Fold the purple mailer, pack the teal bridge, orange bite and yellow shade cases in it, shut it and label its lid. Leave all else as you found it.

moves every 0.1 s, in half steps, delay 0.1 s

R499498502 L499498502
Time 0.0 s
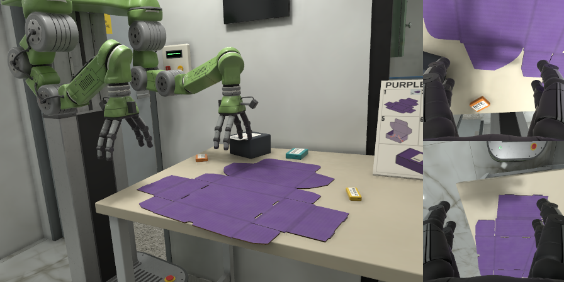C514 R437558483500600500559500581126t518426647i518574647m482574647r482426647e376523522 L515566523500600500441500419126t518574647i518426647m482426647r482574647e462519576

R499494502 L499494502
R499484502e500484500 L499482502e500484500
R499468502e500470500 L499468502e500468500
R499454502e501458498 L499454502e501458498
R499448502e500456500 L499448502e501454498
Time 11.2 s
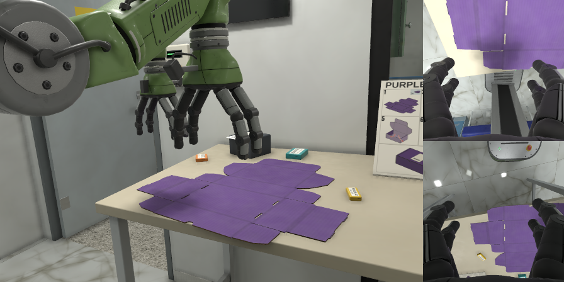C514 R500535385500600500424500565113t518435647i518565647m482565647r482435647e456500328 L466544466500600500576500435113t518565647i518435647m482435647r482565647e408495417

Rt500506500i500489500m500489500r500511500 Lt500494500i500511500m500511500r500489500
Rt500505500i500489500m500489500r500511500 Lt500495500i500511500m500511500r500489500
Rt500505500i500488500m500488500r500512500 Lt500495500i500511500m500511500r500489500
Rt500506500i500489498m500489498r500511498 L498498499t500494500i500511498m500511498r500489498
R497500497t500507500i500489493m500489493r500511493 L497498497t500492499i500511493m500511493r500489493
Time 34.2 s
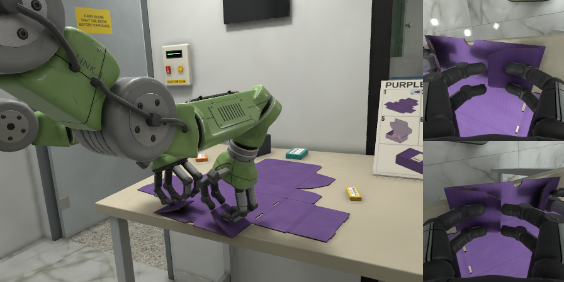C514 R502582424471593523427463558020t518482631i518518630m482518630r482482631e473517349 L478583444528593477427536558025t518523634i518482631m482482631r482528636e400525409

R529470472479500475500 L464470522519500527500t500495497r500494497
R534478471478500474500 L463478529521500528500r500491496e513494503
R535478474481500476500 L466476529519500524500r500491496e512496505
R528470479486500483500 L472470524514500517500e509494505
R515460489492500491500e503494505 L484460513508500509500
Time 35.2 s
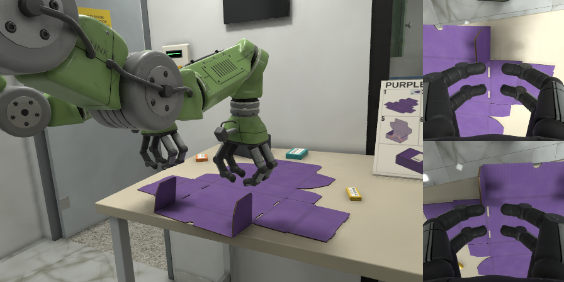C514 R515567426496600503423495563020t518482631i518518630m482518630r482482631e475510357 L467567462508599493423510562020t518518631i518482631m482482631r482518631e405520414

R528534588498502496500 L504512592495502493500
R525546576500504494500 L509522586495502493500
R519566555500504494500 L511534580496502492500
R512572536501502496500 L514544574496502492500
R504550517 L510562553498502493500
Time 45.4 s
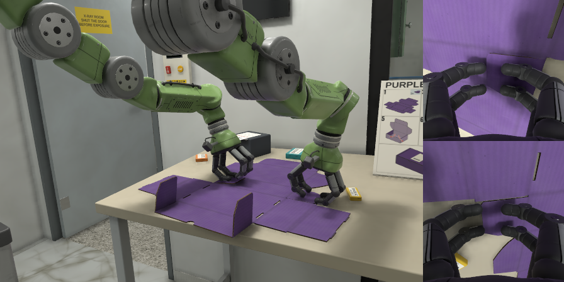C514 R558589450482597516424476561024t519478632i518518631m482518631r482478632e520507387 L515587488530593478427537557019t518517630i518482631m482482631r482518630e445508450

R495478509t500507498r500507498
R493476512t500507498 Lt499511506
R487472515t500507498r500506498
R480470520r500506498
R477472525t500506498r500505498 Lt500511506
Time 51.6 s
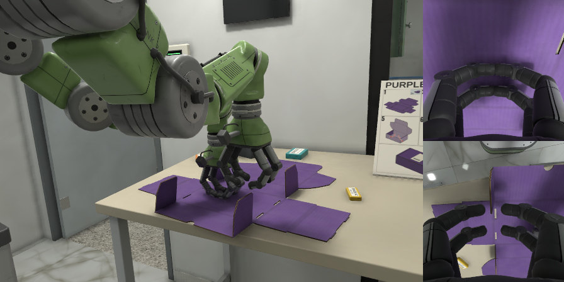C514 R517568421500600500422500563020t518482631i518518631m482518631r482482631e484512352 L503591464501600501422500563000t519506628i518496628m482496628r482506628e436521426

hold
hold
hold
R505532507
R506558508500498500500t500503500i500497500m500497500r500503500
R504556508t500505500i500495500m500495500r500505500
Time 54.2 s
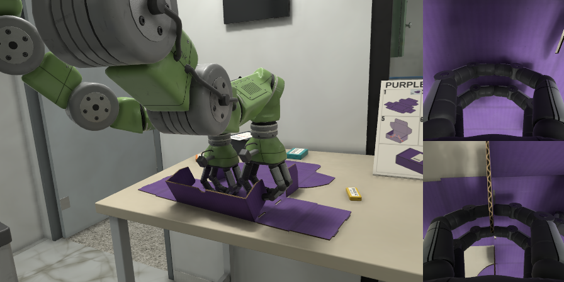C514 R528582435499600500421500562000t518492629i518506630m482505629r482495630e492515367 L503591465501600501422500563000t519506628i518496628m482496628r482506629e437520426

R505520509
R497504500
R491488492i500477482
R484482484
R481480482
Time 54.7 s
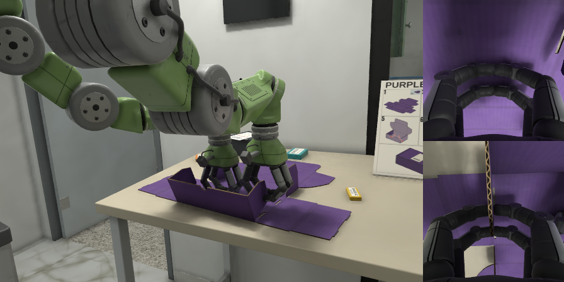C514 R527582435500600501421500562000t518492630i518506630m482505629r482495630e493515367 L503591465501600501422500563000t519506628i518496628m482496628r482506629e437520426

R481484479
R483488480t500512492i500482487m500483488r500518488
R489494488t500504497i500493496m500493496r500507496
Rt500500499i500501500m500500501r500500501
Rt500499499m500501500r500499500
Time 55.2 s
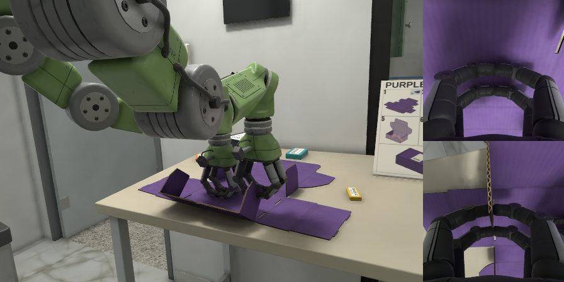C514 R523578430500600501421500562000t518491630i518505630m482506629r482495630e489515361 L503591465501600501422500563000t519506628i518496628m482496628r482506629e437520426

Rt500498500i500502500m500502500r500498500
Rt500498500i500502500m500502499r500498499
Rt500494500i500507500m500506499r500493499
Rt500491500i500511500m500510500r500490500
Rt500494500i500509500
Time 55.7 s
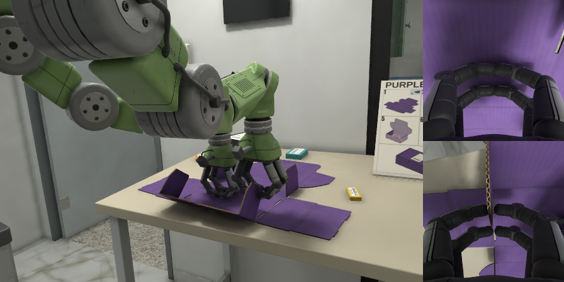C514 R523578430500600501422500562008t518486630i518510630m482510629r482490630e489514361 L503591465501600501422500563000t519506628i518496628m482496628r482506629e437520426

Rm500506501r500494501
hold
hold
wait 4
R503496505
R518466523e513492524
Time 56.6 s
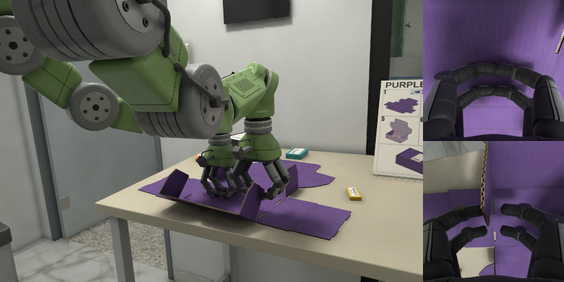C514 R523578430500600500422500562020t518482630i518518630m482518630r482482631e489514361 L503591465501600501422500563000t519506628i518496628m482496628r482506629e437520426

R536440538e525482542
R559448513502500504500
R575474476506500508500
R580492455508500509500
R580500452508500509500
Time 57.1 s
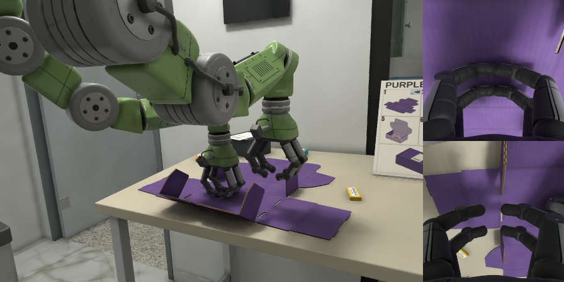C514 R535568432497600503422496562020t518482630i518518630m482518630r482482631e495511366 L503591465501600501422500563000t519506628i518496628m482496628r482506629e437521426

R577512452507500511500
R574522450507500511500
R571532450506500508500
R564542452506500508500
R544562466506500508500
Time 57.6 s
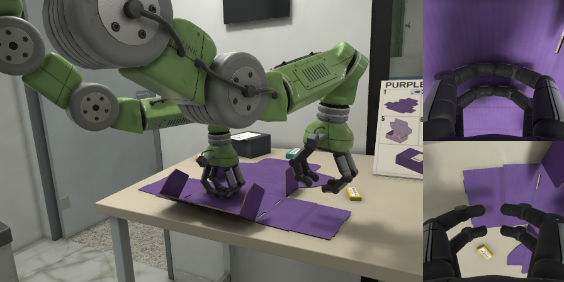C514 R555572418487599511423483561020t518482630i518518630m482518630r482482631e504512364 L503591465501600501422500563000t519506628i518496628m482496628r482506629e437521426

R524572484506502508500
R509550495505502504500
hold
R500502503
hold
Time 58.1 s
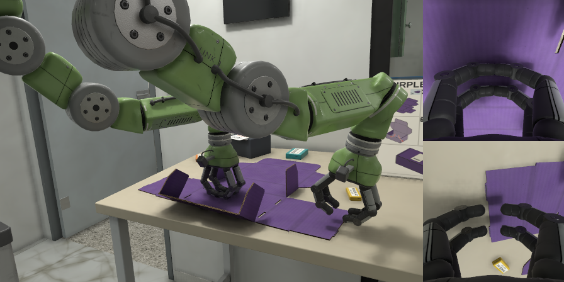C514 R562584412481597516424475561020t518482630i518518630m482518630r482482631e509515363 L503591465501600501422500563000t519506628i518496628m482496628r482506629e437521426

R499504504
R502514507500498500500
R505524509500496500500
R505528512
R503528513498498499500
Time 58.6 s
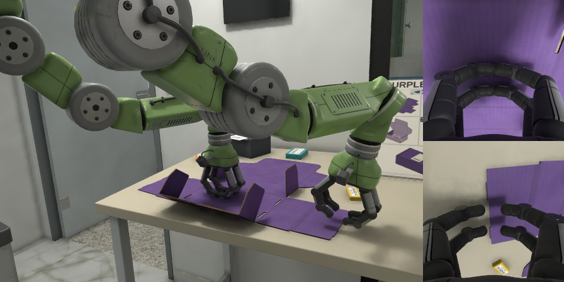C514 R562587413481597516424475559020t518482630i518518630m482518630r482482631e510515364 L503591465501600501422500563000t519506628i518496628m482496628r482506629e437521426

R496518515
R487506515
R482502516
R482502516
R485502511
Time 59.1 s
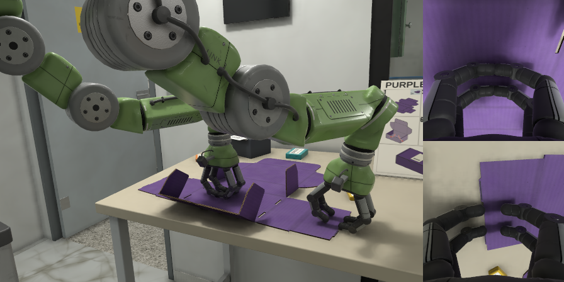C514 R561590416482597515423476559021t518481631i518518630m482518630r482481631e510516365 L503591465501600501422500563000t519506628i518496628m482496628r482506629e437521426

R489502509t501504499
R492494506t501506499r500505498
R492484506r500507497
R491478508t500506498i500499500m500499500r500505497
R489476509500500503500t500507496i500496498m500496498r500507496
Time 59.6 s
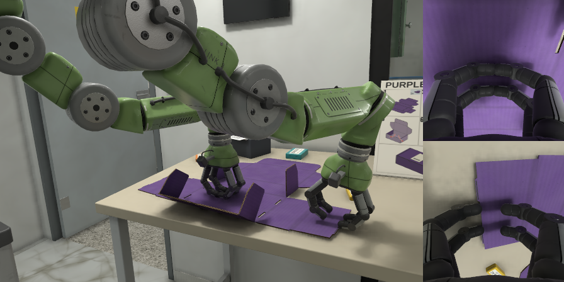C514 R560588417482597515423477559024t519477633i518518630m482518630r482477632e509515365 L503591465501600501422500563000t519506628i518496628m482496628r482506629e437521426

R487476512494500508500t500509496i500493497m500493497r500510495
R482474516487500512500i500492496m500492496r500511495
R475474521489500509500t500506498i500498500m500498500r500506499
R468474525
R459476531504500495500i500502501r500503501
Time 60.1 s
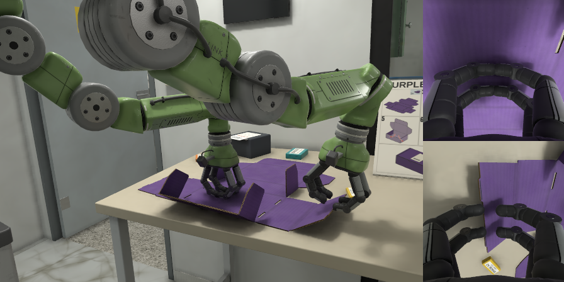C514 R558579418477597509424477561014t519481630i518511627m482511627r482481628e511511368 L503591465501600501422500563000t519506628i518496628m482496628r482506629e437521426

R453482534509498486500
R451500537502498486500i500502500m500502500
R455520535493500486500t500502501i500498500m500498499r500503501
R477532518487500484500t500502502i500496499m500496498r500503501
R502538501484500484500i500494498m500495498r500502502
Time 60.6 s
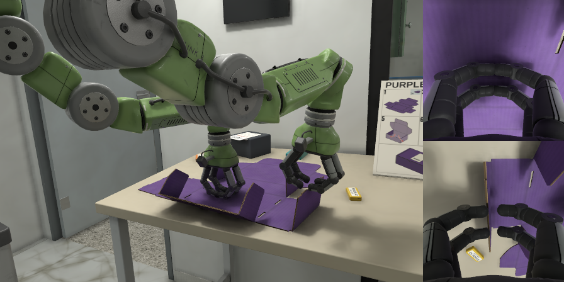C514 R548573426490599510421486560009t519488625i518513628m482513629r482488625e501512366 L503591465501600501422500563000t519506628i518496628m482496628r482506629e437520426

R509538495486500488500t500499506i500494498m500494498r500500504 Lm500524482
R505534497491500492500t500498507i500495498m500495498r500499505
Ri500494498m500494498r500499506
Rt500498508r500500506
R499532502i500492496m500493497r500501505
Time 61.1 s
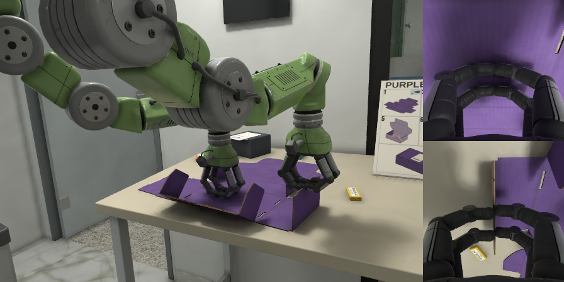C514 R549575425501600501420500560000t518494620i518509628m482509627r482494621e500513367 L503591465501600501422500563000t519506628i518496628m482496628r482506629e437520426

hold
Rt500499506i500491495m500491495r500502504
hold
Rt500500506i500489494m500490494r500503503
hold
Ri500488493m500488494r500505503
hold
R505504504500500500500t500501505i500486492m500487492r500506502
hold
R503510505t500505502i500485491m500485491r500510498
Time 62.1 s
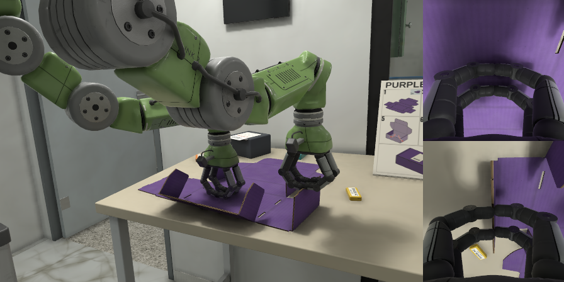C514 R550574425501600502420500560000t518494624i518506627m482506627r482494624e500513367 L503591465501600501422500563000t519506628i518496628m482496628r482506629e437520426

Rt500507499i500485491m500486492r500512495
R499514504499500502500t500508499m500486492r500513494
Rt500509498i500484490m500485491r500514493
Rt500510497i500483489m500484490r500515492 Li500523483
R502504504500500500500t500510496i500483488m500484489r500515491 Lt500486490m500523482r500476482
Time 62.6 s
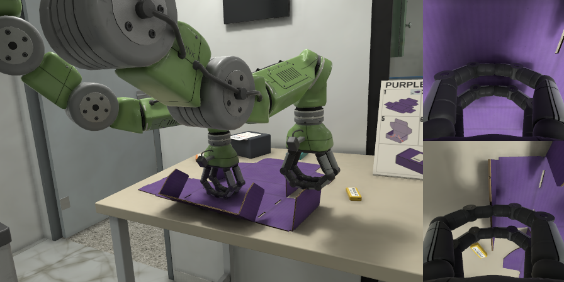C514 R550573425501600501420500560000t518494626i518505628m482505627r482494626e500513367 L503591465501600501422500563000t519506628i518496628m482496628r482506629e437520426

R502504504t500510495i500482487m500483488r500516490 Lt500487490i500522483
Rt500511494i500481486m500483487r500516489 Lm500522482r500477482
Ri500482486r500516488 Lt499488490i500521483m500521482
R500502503t500510493i500483486m500484487r500515488 Lr500478483
Rt500509493 Lt499489491i500520484m500520483
Ri500484486m500485487r500514488 Li500519484r500479483
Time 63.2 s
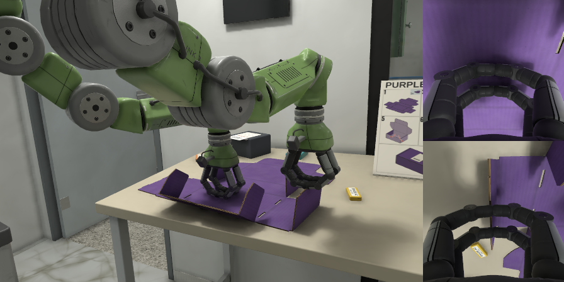C514 R550573425501600501420500560000t519494627i518504628m482504627r482494627e500513367 L503591465501600501422500563000t518506627i518496627m482496628r482506628e437521426

Rt500508493 Lt501490492m500519484
Ri500485487r500513489 Li500518485m500518484r500480484
Rt500507493i500486487m500487488 Li500519486m500519485r500479485
R497518500499500502500t500503496i500492491m500492492r500508493 Lt500488493i500520486m500520485r500478485
R494538500497502503500t500493501i500506499m500506500r500495500
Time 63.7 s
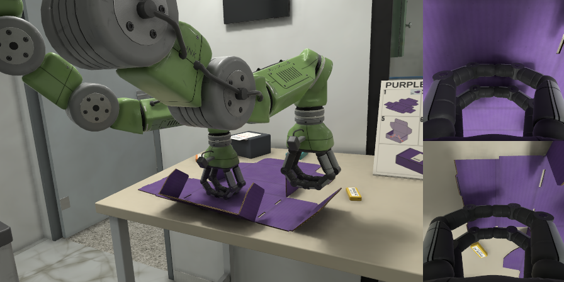C514 R550573425501600502420500560000t519494626i518504627m482504626r482494625e499513367 L503591465501600501422500563000t519507626i518496626m482496626r482507626e437521426

R494534500t500484505i500518505m500518505r500484505 Lt499487493i500521486m500522485r500477485
Rt500483506i500520506m500520506r500481506 Li500522486
R499504502t500489504i500515505m500515505r500486505 Lt500486493r500476485
Rt500497501i500506501m500505501r500495502 Lm500523485
Rt500502500i500501500r500501501 Li500523485
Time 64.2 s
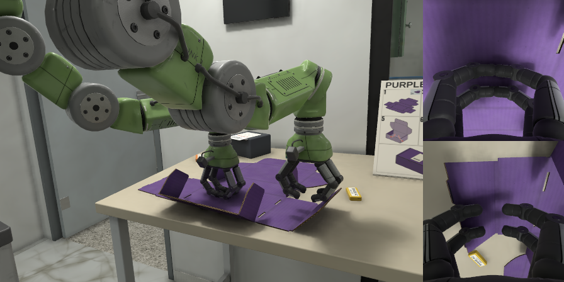C514 R549579425500600501421500561028t519477630i518521631m482522631r482478630e500514367 L503591465501600501422500563000t518507626i518496626m482496627r482506627e437521426

Ri500498500m500498500 Lt500486492r500475484
Rt500503500m500498500r500503500
R502500501i500498500m500498500 Lt500485491i500524484m500524483
R509484495508500509500i500498500m500498500r500502500
R523466485516500521500m500498500 Lm500524483
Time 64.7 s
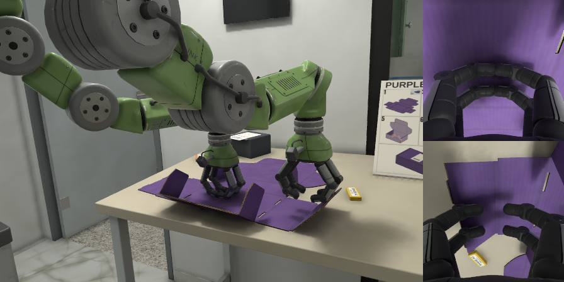C514 R549579425500600501421500561025t519480630i518521631m482521631r482479631e500514367 L503591465501600501422500563000t519506627i518496627m482496628r482506628e437521426

R540482471518500525500t500501500r500501500
R556514461516500524500i500499500r500501500
R558544459510500516500i500499500m500499500
R551556464t500501500i500499500m500499500r500501500
R531542479500500500500i500499500m500499500r500501500
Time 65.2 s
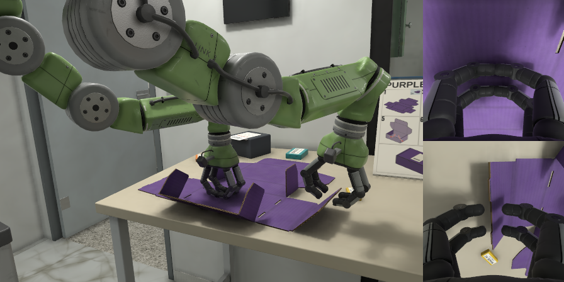C514 R560579417481597515423476559022t519481630i518519631m482519630r482481631e509512365 L503591465501600501422500563000t519506628i518496628m482496628r482506628e437521426

R511516493
Ri500499500
R499502502
hold
R499512504
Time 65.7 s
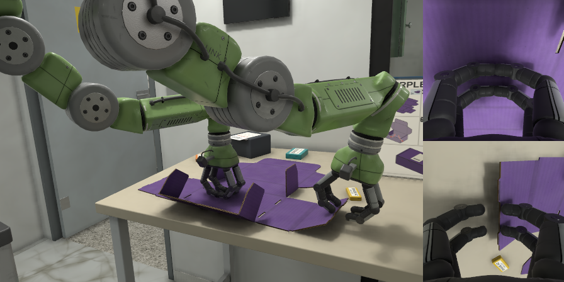C514 R564584414481597515423476559021t519482630i518518631m482518630r482482630e511513364 L503591465501600501422500563000t519506628i518496628m482496628r482506628e437521426

R496524505
R495528506
R495528506
R489520509
R484510513
